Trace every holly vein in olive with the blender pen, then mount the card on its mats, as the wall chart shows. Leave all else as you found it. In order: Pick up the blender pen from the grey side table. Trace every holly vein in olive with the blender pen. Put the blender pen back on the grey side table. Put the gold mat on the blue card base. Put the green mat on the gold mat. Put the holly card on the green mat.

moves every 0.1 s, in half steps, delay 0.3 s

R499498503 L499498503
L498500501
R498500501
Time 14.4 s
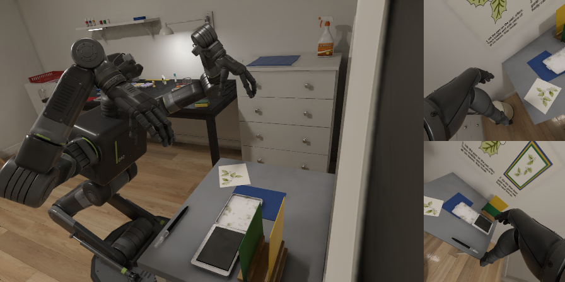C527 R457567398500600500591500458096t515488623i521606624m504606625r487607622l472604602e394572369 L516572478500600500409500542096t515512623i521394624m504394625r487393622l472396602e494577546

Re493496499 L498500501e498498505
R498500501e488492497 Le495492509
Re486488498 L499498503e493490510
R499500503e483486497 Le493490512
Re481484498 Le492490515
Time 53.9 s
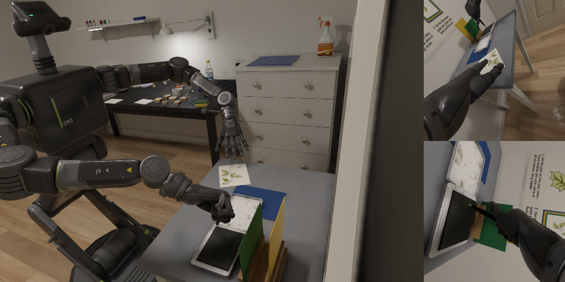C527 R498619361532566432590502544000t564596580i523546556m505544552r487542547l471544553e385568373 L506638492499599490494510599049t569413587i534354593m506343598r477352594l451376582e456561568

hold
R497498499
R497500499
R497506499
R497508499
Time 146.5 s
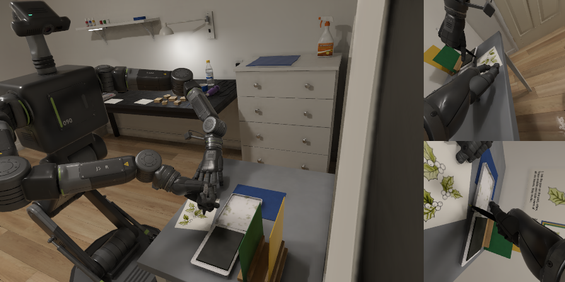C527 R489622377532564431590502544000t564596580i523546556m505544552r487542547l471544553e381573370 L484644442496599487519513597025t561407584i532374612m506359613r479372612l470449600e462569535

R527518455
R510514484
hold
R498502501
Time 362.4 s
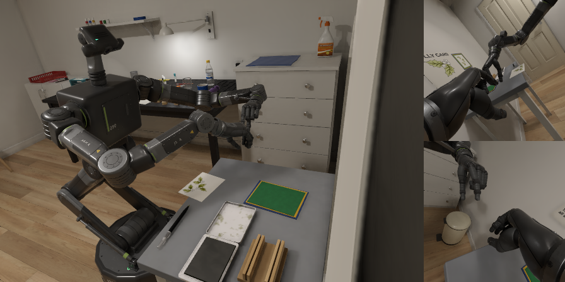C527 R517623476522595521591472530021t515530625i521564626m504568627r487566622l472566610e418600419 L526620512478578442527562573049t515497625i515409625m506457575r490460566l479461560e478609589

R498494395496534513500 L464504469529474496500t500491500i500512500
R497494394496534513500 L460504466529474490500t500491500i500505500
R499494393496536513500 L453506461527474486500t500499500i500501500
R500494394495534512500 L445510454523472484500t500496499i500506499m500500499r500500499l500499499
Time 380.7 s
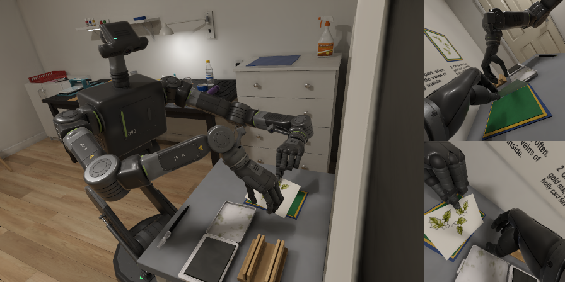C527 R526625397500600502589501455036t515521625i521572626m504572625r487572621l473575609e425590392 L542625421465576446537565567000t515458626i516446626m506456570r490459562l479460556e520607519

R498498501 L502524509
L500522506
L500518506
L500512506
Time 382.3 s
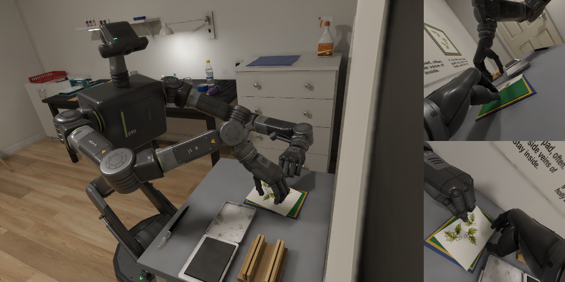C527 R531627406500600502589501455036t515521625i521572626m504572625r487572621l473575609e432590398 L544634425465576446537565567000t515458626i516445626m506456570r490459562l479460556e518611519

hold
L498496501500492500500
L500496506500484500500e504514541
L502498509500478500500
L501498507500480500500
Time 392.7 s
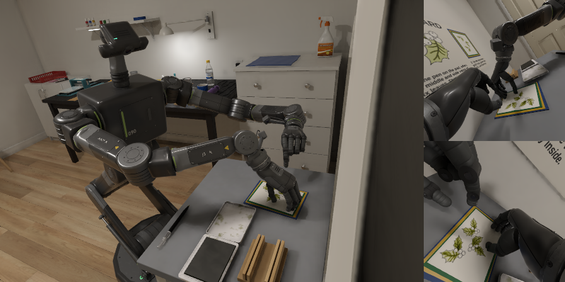C527 R541636407500600501588500452035t515522625i522572625m504572625r487572621l473575609e440592408 L550619433476574437519567572015t514474625i515432625m506456574r490460566l479461560e522610539

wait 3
Rt501503500i499499500m500499500r500495500l500495500
hold
R496500498l500496500
Ri500499500r500498500l500498500
R496500498t500501500l500498500
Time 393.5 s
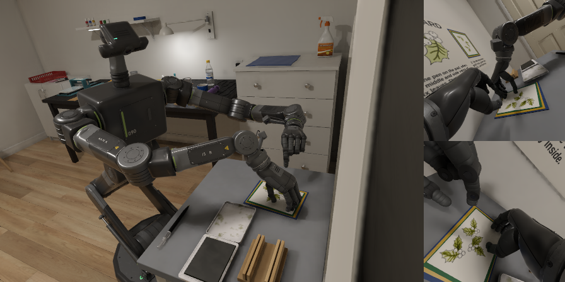C527 R541637407500600501588500452034t515523624i521572625m504571625r487570621l473572609e440592408 L550619433476574437519567572015t514474625i515432625m506456574r490460566l479461560e522610539

hold
R496500498r500499500
Rt499500500
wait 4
R497498500t500499500
R497494500
R495488497501500502500
R484486485503504503500
R473486471505508503500t500499500i500501500m500501500r500507500l500506500
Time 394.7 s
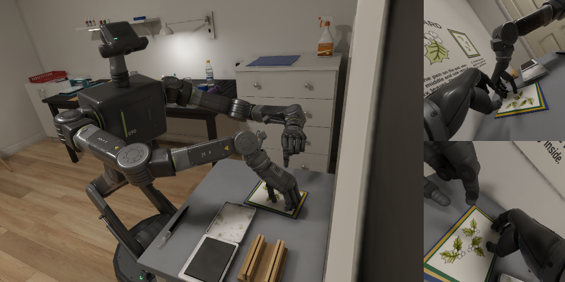C527 R541636407500600501588500452033t515523624i521571625m504571625r487566621l473568609e440592408 L550619433476574437519567572015t514474625i515432625m506456574r490460566l479461560e522610539

R466490463507510505500
R475494477
R488496492
hold
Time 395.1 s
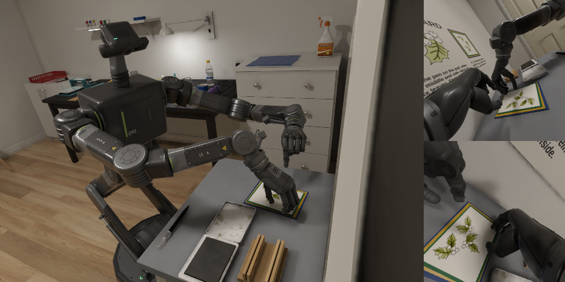C527 R537635403498600504586503449034t515522624i521571625m504571625r487570621l473572609e438591406 L550619433476574437519567572015t514474625i515432625m506456574r490460566l479461560e522610539

hold
R491496492501502502500
R486496486503506503500
R483502480503506503500
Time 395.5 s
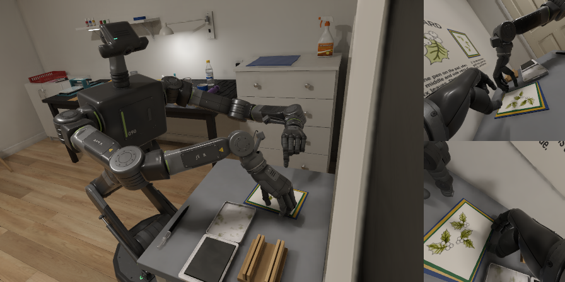C527 R535634401497600505585505448035t515522624i521572625m504572625r487573621l473574609e437591403 L550619433476574437519567572015t514474625i515432625m506456574r490460566l479461560e522610539

R484508485503506503500
R488508489
hold
hold
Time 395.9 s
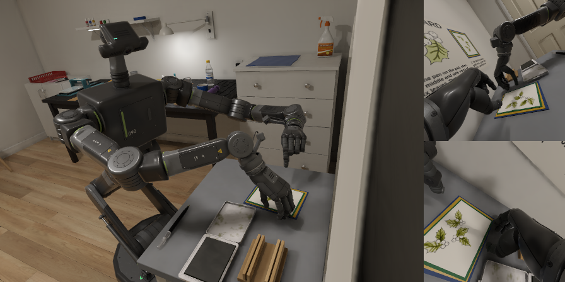C527 R533635398495600507583508445035t515522624i521572625m504572625r487573621l473574609e436591402 L550619433476574437519567572015t514474625i515432625m506456574r490460566l479461560e522610539

hold
R497500503
R498502501
R498502501
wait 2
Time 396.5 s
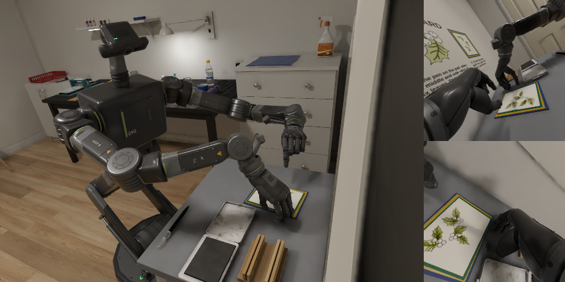C527 R532636398495600507582508444035t515522624i521572625m504572625r487573621l473574609e435592402 L550619433476574437519567572015t514474625i515432625m506456574r490460566l479461560e522610539

hold
R498498504
R501498507
R502496509
R502496506
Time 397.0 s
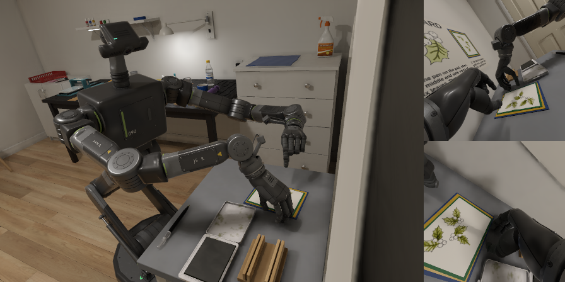C527 R532636398495600507582508444035t515522624i521572625m504572625r487573621l473574609e435592402 L550619433476574437519567572015t514474625i515432625m506456574r490460566l479461560e522610539

hold
hold
hold
hold
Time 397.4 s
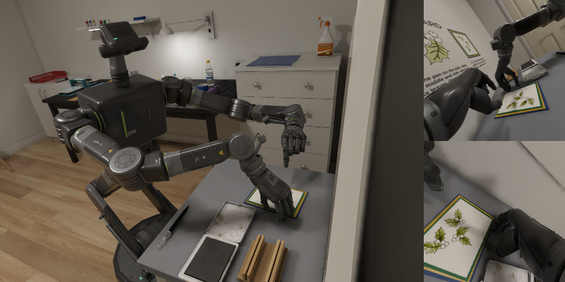C527 R533636399495600507582508444035t515522624i521572625m504572625r487573621l473574609e436592403 L550619433476574437519567572015t514474625i515432625m506456574r490460566l479461560e522610539

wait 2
R495494497 L499476524t500506500i500495501
R492486494 L502456548t500511500i500489501
R491466492 L505444564t500516500i500485500
R488446495t500497500i500504500m500503500r500503500l500504500 L503446563t501517500i500484500
R467436499t500491500i500509500m500509500r500509500l500508500 L505444561t500518500i500483500
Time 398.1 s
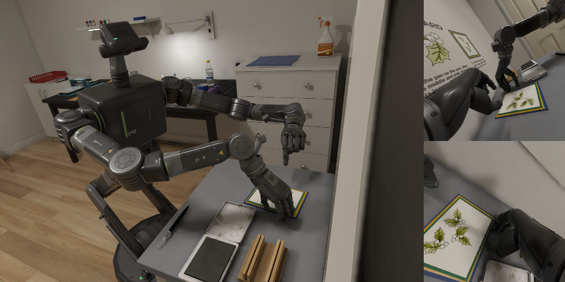C527 R533636399495600507582508444035t515522624i521572625m504572625r487573621l473574609e436592403 L550616435476574437519567572020t514477625i515429626m506456574r490460566l479461560e522610540

R444440505t500486500i500514500m500514500r500513500l500514500 L505446561
R431440509t500483500i500516500m500516500r500516500l500512499 L503446563
R430440510t500484500i500515500m500515500r500515500l500510497e457482458 L502448558e501472541
R430440510l500508497e458478463 L504460544
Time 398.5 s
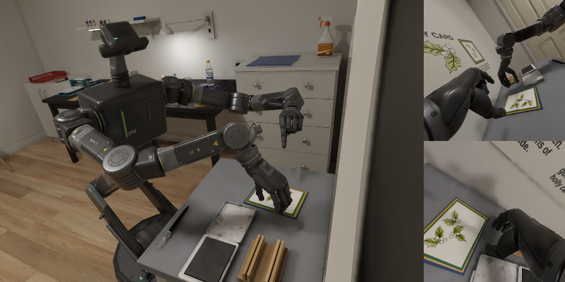C527 R529626398495600507582508444047t515516624i521578625m504578625r487579621l473581610e434589400 L552606448477574437519567572052t515499625i515407626m506456574r490460566l479461560e523606551

R431442511l499507497e460478466 L502474527
R433442510l499506498 L498488510
R434444509
R447454509 L497496500
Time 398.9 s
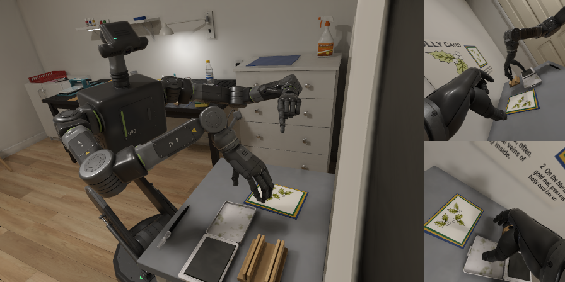C527 R515614400495600507582508444082t515498624i521595625m504595625r487596622l473594608e424586391 L553597459477574437519567572057t514502625i515404626m506456574r490460566l479461560e523601559

R464470507
R483486504
R493494501501500502500
hold
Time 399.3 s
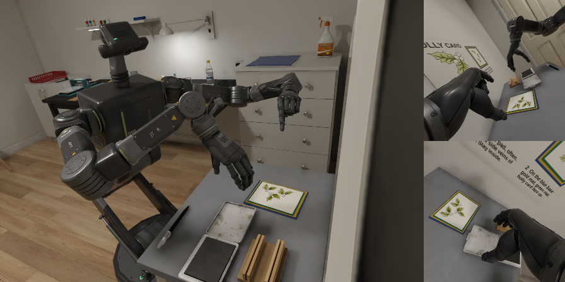C527 R504605402495600507582508444083t515497624i521596625m504596625r487596621l472597606e417583385 L553596459476574437519567572057t514502625i515404626m506456574r490460566l479461560e523600560

hold
hold
R497498500
hold
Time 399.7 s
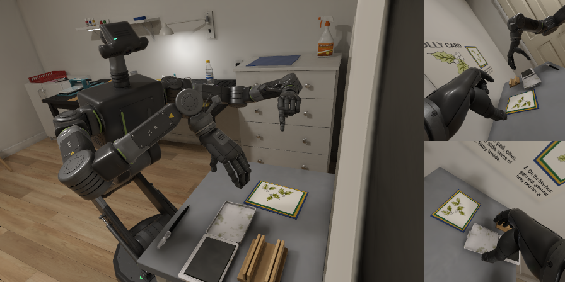C527 R503604402495600507582509444083t515497624i521596625m504596625r487596621l472597606e416582384 L553596459476574437519567572057t514502625i515404626m506456574r490460566l479461560e523601560

hold
hold
hold
hold
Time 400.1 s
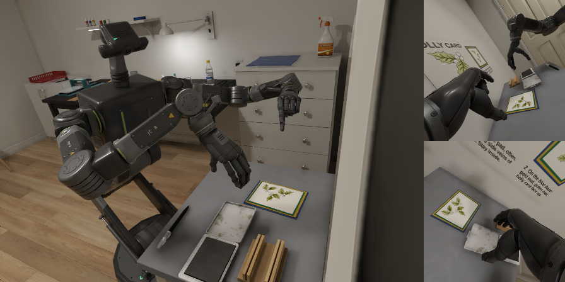C527 R503604402495600507582509444083t515497624i521596625m504596625r487596621l472597606e416582385 L553596459476574437519567572057t514502625i515404626m506456574r490460566l479461560e523601560

hold
hold
hold
hold
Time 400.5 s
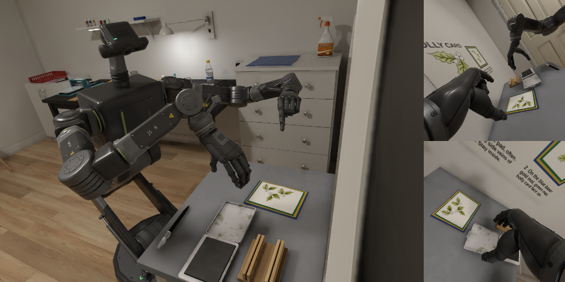C527 R503604402495600507582509444083t515497624i521596625m504596625r487596621l472597606e416582385 L553596459476574437519567572057t514502625i515404626m506456574r490460566l479461560e523601560

done
